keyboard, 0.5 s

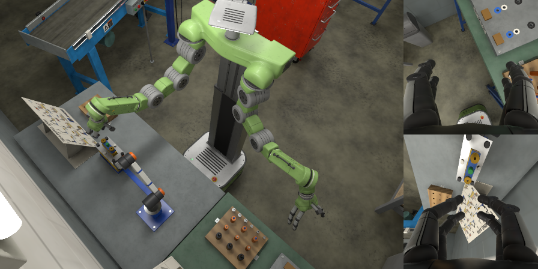R -481 1176 710, -31 94 14, -40 1 -92, 26, tips 18 -21 147, 18 21 146, -18 20 146, -18 -20 147. L 524 1244 298, 23 87 -44, -92 5 -38, 126, tips 18 74 147, 18 -74 147, -18 -74 147, -18 74 147. Base. Camera 1505, 3 86 51, 100 -4 0

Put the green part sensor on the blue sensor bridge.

esc
